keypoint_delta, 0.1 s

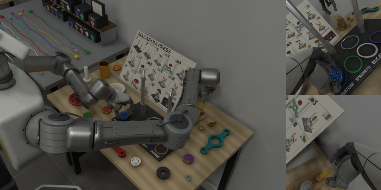R 317 978 1081, 0 100 1, 37 0 93, 44, tips 14 21 134, 26 81 135, 7 81 136, -11 43 71. L -75 1067 1039, 0 100 1, -85 0 -53, 41, tips 13 -18 134, 26 -75 136, 7 -76 135, -11 -46 60. Base. Camera 1869, 1 67 74, 100 -2 0

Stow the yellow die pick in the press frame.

R499506499502500508496500493t501505500i500496500m500495500r500500499 L500502500512500508487500492t500477495i498512497m500510497r500501500 B500500500
